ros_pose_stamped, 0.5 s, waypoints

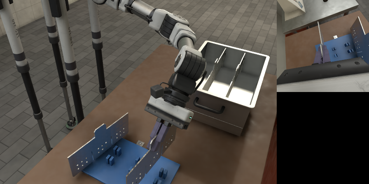R 597 -620 158, -25 -62 -74, -93 37 0, 3. Base. Camera 662 -1046 688, -19 75 -63, 97 25 1
pose: {position: {x: 0.5971, y: -0.6197, z: 0.1580}, orientation: {x: 0.523, y: -0.772, z: 0.201, w: 0.299}}
gripper: {position: 0.0029}
base: {forward: 0.0000, left: 0.0000, turn_left: 0.000}

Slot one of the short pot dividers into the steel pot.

pose: {position: {x: 0.6179, y: -0.5800, z: 0.2514}, orientation: {x: 0.633, y: -0.688, z: 0.238, w: 0.263}}
gripper: {position: 0.0000}
